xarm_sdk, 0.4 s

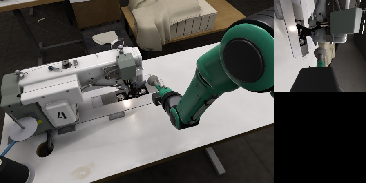R 129 -599 164, 0 -91 -41, 0 -41 91, 40. Camera 319 -98 744, -15 -62 -77, -96 29 -5
arm.set_servo_cartesian([129.1, -598.8, 163.8, 114.3, 0.0, 0.0])
arm.set_gripper_position(850)

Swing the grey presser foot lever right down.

arm.set_servo_cartesian([134.0, -635.4, 160.9, 114.4, 0.0, 0.0])
